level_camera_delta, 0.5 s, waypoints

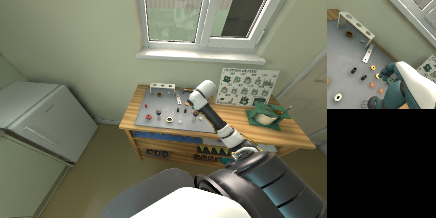R 196 512 510, 2 100 -1, 9 0 100, 52, tips 15 13 124, 24 80 125, 7 80 125, -10 40 66, -22 39 60. Base. Head -25 48. Camera 1542, 0 74 67, 100 0 0

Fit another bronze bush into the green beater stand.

R501500500500500500501t500500500i500500500r500500500l500500500 B485539549
